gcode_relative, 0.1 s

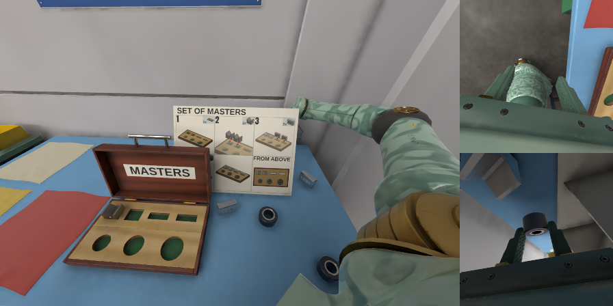R 562 -522 874, 45 48 -75, -73 69 1, 39. L 405 290 909, 1 -1 -100, 51 -86 1, 70. Base. Head -38 38. Camera 191 -53 1260, 62 -48 -62, -62 -79 0

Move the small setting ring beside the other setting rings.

T1 G91 G1 X-7.5 Y-8.8 Z8.7 A-1.2 B0.9 C-0.1 S29.2
